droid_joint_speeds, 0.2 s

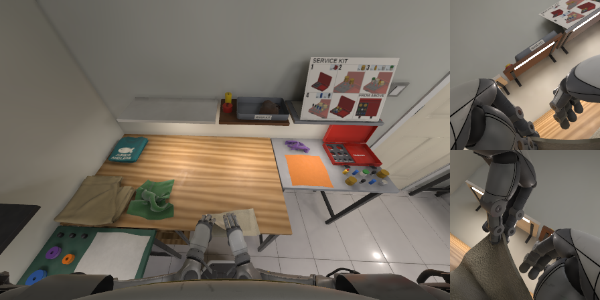R joints 4 24 -84 76 -97 -70 130, 353 -14 49, 76 21 -62, 59 16 79, 56, tips 13 15 134, 25 87 135, 7 87 135, -11 87 131. L joints 3 34 -83 95 -85 -67 118, 352 61 95, 68 -16 -72, -70 16 -70, 0, tips 17 -42 135, 26 -53 135, 6 -52 136, -11 -51 132. Torso joints 920. Base. Head 0 48. Camera 131 0 837, 67 0 -74, 0 -100 0

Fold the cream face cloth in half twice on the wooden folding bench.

[0.00, 0.02, 0.00, 0.00, 0.00, 0.00, 0.02, 0.46, 0.000, 0.000, 0.000, 0.000, 0.000, 0.000, 0.000, 0.000, 0.000, 0.000, 0.000, 0.000, 0.00, 0.00, 0.00, 0.00, 0.00, 0.00, 0.00, 1.00, 0.000, 0.000, 0.000, 0.000, 0.000, 0.000, 0.000, 0.000, 0.000, 0.000, 0.000, 0.000, 0.000, 0.000, 0.000, 0.00, 0.00, 0.00]
